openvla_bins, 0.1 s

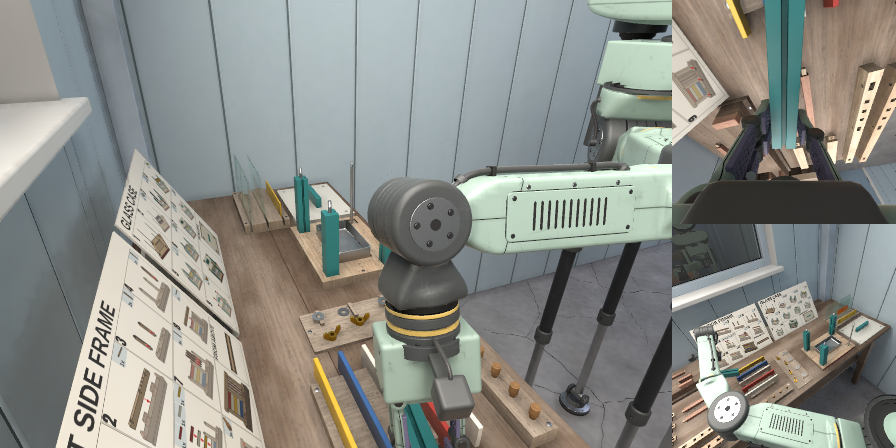R 90 236 383, 9 98 18, 99 -10 5, 29. Base. Camera 1252, -1 -89 -45

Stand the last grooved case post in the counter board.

115 116 138 119 136 131 1 128 128 128
